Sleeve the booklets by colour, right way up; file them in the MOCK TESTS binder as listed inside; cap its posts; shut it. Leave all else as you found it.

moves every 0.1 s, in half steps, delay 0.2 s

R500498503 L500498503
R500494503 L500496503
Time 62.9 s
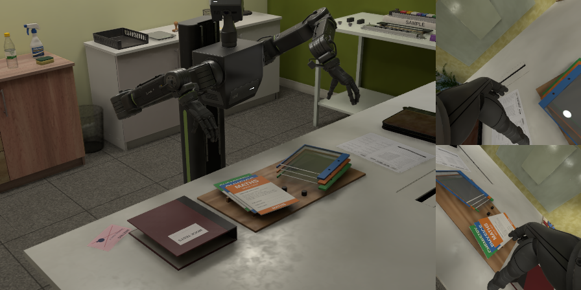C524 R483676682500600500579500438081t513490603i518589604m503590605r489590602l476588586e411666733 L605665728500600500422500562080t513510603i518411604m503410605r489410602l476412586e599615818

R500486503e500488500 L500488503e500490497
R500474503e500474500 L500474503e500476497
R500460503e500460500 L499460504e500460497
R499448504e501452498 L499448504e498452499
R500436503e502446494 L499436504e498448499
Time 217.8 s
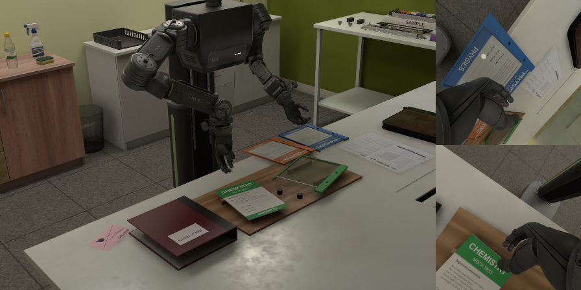C524 R502704675538567436467575558022t513523605i520558605m505558606r492534556l482533551e434620681 L582698778556487418483402504022t513478604i518443605m504443605r489443602l477441592e530660881

R515552473t501511497i500495499m500494498r500500498l501501498
R511542481t500497500i500501500m500501500r500500501l501500501
R508532488t499493502
R504522493l500500501
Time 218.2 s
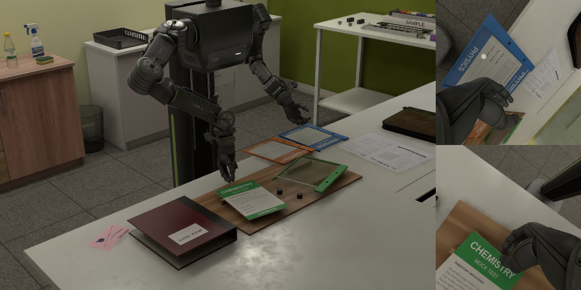C524 R505713671537567436467574558008t513532602i520552604m505552604r492534554l482533549e438624680 L582698778556487418483402504022t513478604i518443605m504443605r489443602l477441592e530660881

Rm500501501
Rt500499500
hold
hold
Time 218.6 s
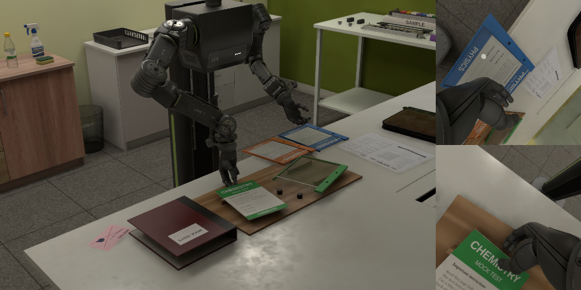C524 R505717669538567436467575558020t512523604i520556605m505555605r492534556l482533550e441626680 L582698778556487418483402504022t513478604i518443605m504443605r489443602l477441592e530660881

R503496497
R505492491
R510492485
R513494479
R514498478
R514498478
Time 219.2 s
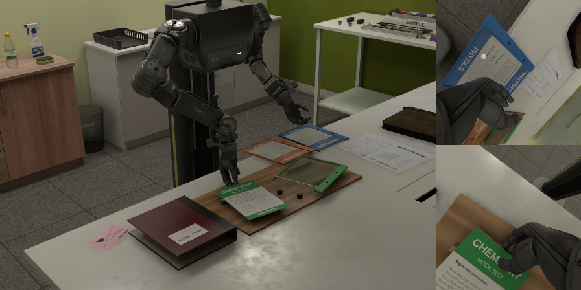C524 R506716668538567436467574558020t512523604i520556605m505555605r492534556l482533550e441626680 L582698778556487418483402504022t513478604i518443605m504443605r489443602l477441592e530660881

hold
R502496494497500500500
R499492502488500495500
R496488505478500489500
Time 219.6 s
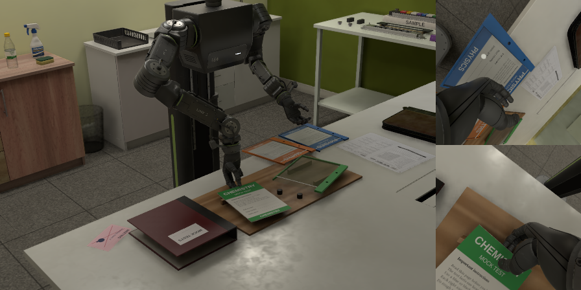C524 R509716664538567436467574558020t512523604i520556605m505556606r492534556l482533550e443626680 L582698778556487418483402504022t513478604i518443605m504443605r489443602l477441592e530660881

R495486506473500485500
R496488507473500482500
R496490507470500482500
R498492509467500480500
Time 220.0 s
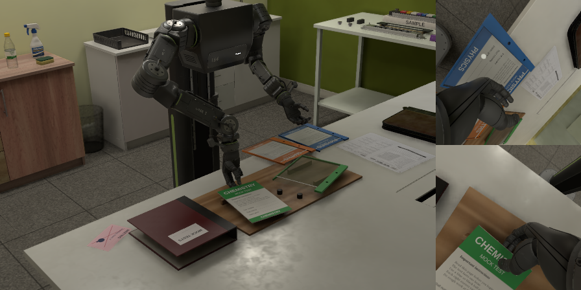C524 R508714664541558429471582550020t512523604i520556605m505556606r492534556l482533550e441626680 L582698778556487418483402504022t513478604i518443605m504443605r489443602l477441592e530660881

R498494509467500480500
R496494507467500480500
R496496507466500481500
R496496507469500481500
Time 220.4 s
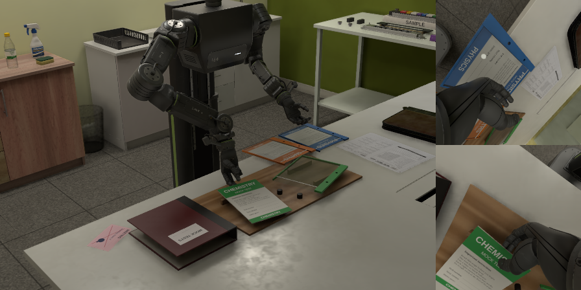C524 R508712664546539420481592534020t512523604i520556605m505556606r492534556l482533550e437630682 L582698778556487418483402504022t513478604i518443605m504443605r489443602l477441592e530660881

R498496506479500487500
hold
hold
Rt500502500i500499500m500496499
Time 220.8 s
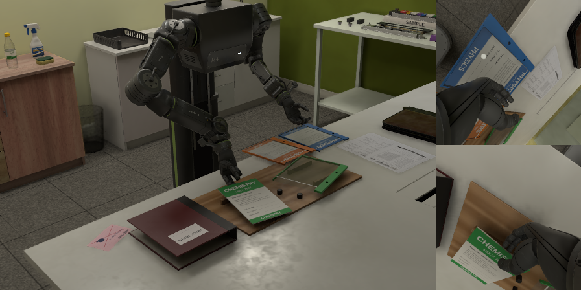C524 R508711665549518415491598516020t512523604i520556605m505556606r492534556l482533550e435635684 L582698778556487418483402504022t513478604i518443605m504443605r489443602l477441592e530660881

Rt500505500i500496500m500494499
hold
Rt500504500i500496500m500495500
Rt500504500i500496500m500496500
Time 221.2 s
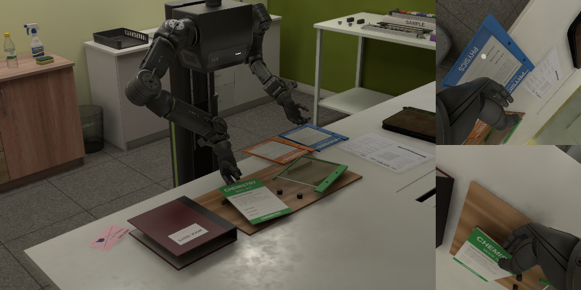C524 R508711665549518415491598515016t512525604i520555605m506553605r492534556l482533550e435635684 L582698778556487418483402504022t513478604i518443605m504443605r489443602l477441592e530660881

Rt500504500i500496500m500496500
Rt500504500i500496500m500495500
Rt500504500i500496500m500495500
Rt500504500i500496500m500495500
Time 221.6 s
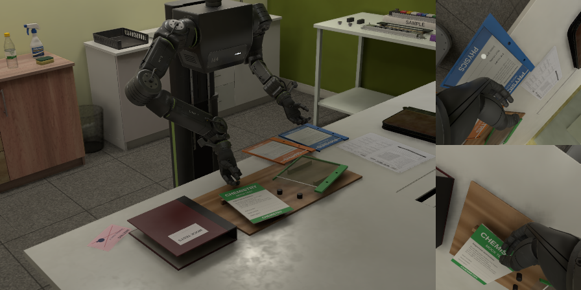C524 R508711665549518415491598515006t512530604i520549605m506548605r492534556l482533550e435635684 L582698778556487418483402504022t513478604i518443605m504443605r489443602l477441592e530660881

Rt500504500i500495500m500497500
Rt500502500i500497500m500499500
Rt501512495i499495498m499494497r500500499
Rt503528486i497487494m498486492r500500497l500500498
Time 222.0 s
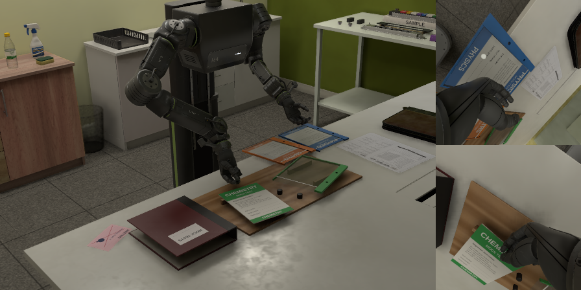C524 R508711665549518415491598515000t513534605i520545605m506543605r492534556l482533550e435635684 L582698778556487418483402504022t513478604i518443605m504443605r489443602l477441592e530660881

Rt504532481i496485492m498484490l501500498
Rt503521489i496491496m499489494l501500498
Rt500506497i497498499m500497498r500500498l501500498
R499498504t500498500i500500501m500504502
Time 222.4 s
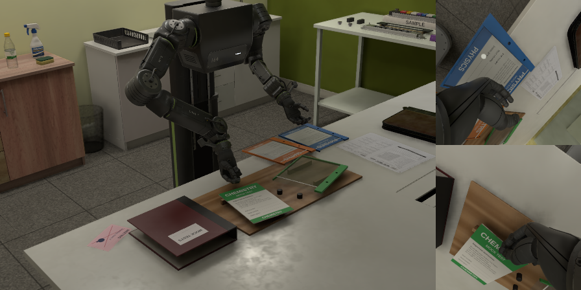C524 R508711665549518415491598515000t514545601i521539604m505537603r492534553l482533548e435635684 L582698778556487418483402504022t513478604i518443605m504443605r489443602l477441592e530660881

R493492515t499493501i501503501m500508503r500500499e496494499
R485486527t499484503i502509502m500517505r500500502l500500501e490490499
R484482531507500504500t498478503i501512501m500522505r500501503
R485482527513500509500t498477504i501514502m500520505
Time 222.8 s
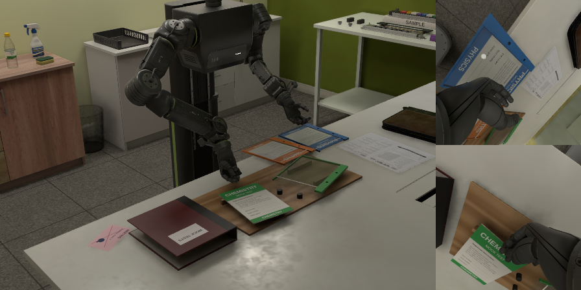C524 R507710666549518415491598515000t513545600i521541605m504534600r492534552l483533546e434634684 L582698778556487418483402504022t513478604i518443605m504443605r489443602l477441592e530660881

R489482519522500514500m500514503r500500502l500500501
R488484516531500519500t499494501i499504500l500500501
R493484515534500519500l500500501
R494484513534500519500t500500501l500500502
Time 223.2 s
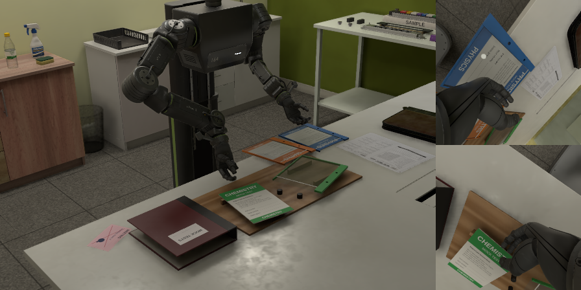C524 R505708670548526416487597522018t511524603i522555606m504555605r492534555l482533548e433631684 L582698778556487418483402504022t513478604i518443605m504443605r489443602l477441592e530660881

R495484512534500519500m501500500
R494484510533500520500t501500500
R495486509533500520500t501501500i499500499m501499500
R495488509530500518500
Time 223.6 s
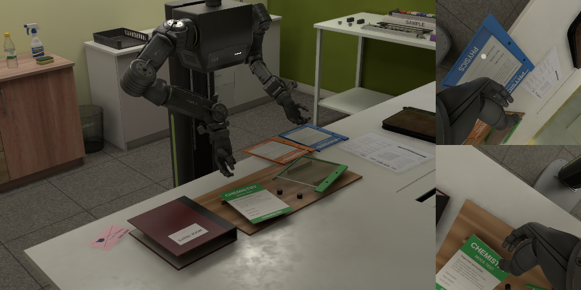C524 R503706673544548424476588542021t511522604i521556606m504556605r492534555l482533550e432625682 L582698778556487418483402504022t513478604i518443605m504443605r489443602l477441592e530660881

R496490507522500511500
hold
hold
hold
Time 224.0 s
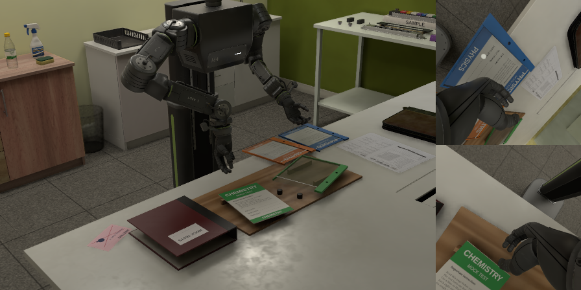C524 R502705675538565434467576556020t512523604i520556605m505556605r492534555l482533550e433622681 L582698778556487418483402504022t513478604i518443605m504443605r489443602l477441592e530660881

hold
R502480501500502500500t501493500i500507500m500507500
R502464501500504500500t501487500i500512500m500512500
R501462498500510497500t500483500i500516500m500516500
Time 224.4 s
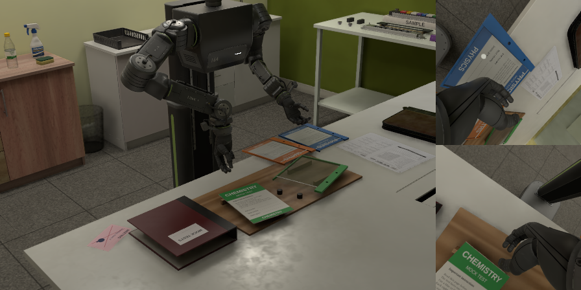C524 R502704675538567436467575558020t512523604i520556605m505556605r492534555l482533550e433621681 L582698778556487418483402504022t513478604i518443605m504443605r489443602l477441592e530660881

R501470496500518494500t500482500i500517500m500517500
R504482493501528493500t500482500i500517500m500518500
R507488492502536491500t500483499i500514500m500517500
R508494491501540490500
